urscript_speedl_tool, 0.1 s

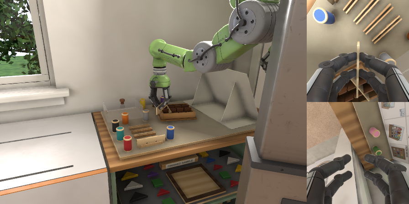R 632 244 1168, -13 96 26, -99 -14 1, 24, tips 18 -20 147, 18 20 147, -18 20 147, -18 -20 147. L 35 371 948, 3 100 -2, -91 4 42, 0, tips 19 7 146, 18 -7 146, -18 -6 146, -18 7 146. Base. Camera 494, 0 35 94, 100 -1 0

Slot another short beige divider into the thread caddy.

speedl(in_tool([0.000, 0.000, 0.000, 0.00, 0.00, 0.00]), a=5) # right
rq_move(208) # right
set_thumb([0.000, 0.000, 0.000]) # right
set_index([0.000, 0.000, 0.000]) # right
set_middle([0.000, 0.000, 0.000]) # right
set_ring([0.000, 0.000, 0.000]) # right
speedl(in_tool([-0.154, -0.058, 0.014, -0.07, -0.02, -0.66]), a=5) # left
rq_move(255) # left
set_thumb([0.000, 0.000, 0.000]) # left
set_index([0.000, 0.000, 0.000]) # left
set_middle([0.000, 0.000, 0.000]) # left
set_ring([0.000, 0.000, 0.000]) # left
set_base([0.000, 0.000, 0.00])
